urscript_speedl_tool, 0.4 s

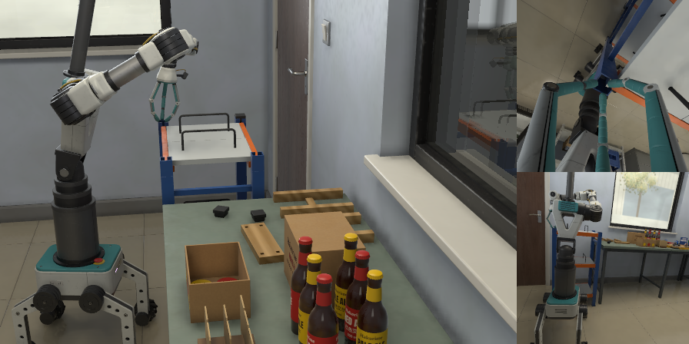R -377 710 2590, -16 99 -5, 17 -2 -99, 22, tips 0 -17 199, 14 9 199, -16 9 200. Base. Camera 1620, 0 34 94, 100 1 0

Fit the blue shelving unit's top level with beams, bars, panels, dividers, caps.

speedl(in_tool([0.001, 0.000, 0.009, 0.00, 0.00, 0.00]), a=5)
rq_move(202)
set_thumb([0.000, -0.006, 0.003])
set_index([0.010, 0.000, 0.002])
set_middle([0.000, 0.000, 0.000])
set_base([0.000, 0.000, 0.000])
